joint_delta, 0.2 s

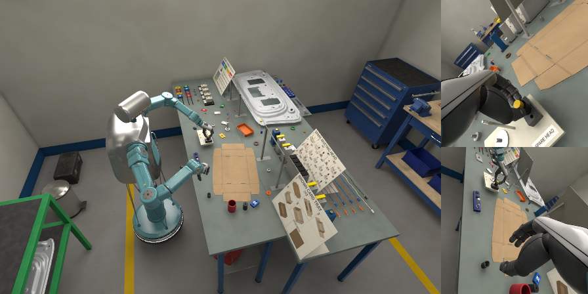R joints 39 81 -27 117 97 -65 -16, 411 -335 249, -1 0 -100, 70 71 -1, 45, tips 15 17 125, 24 76 125, 6 77 125. L joints 79 45 -95 95 46 -52 60, 559 205 102, 0 -2 -100, -99 13 0, 16, tips 15 -31 124, 24 -62 125, 6 -61 124. Torso joints 382. Base. Camera 263 -1344 1466, 18 70 -69, 97 -25 0

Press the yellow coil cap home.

R500500500500500500500501t500500500i500500500m500500500 L509504505509510490495505t500502500i500498500m500497500 B500500500
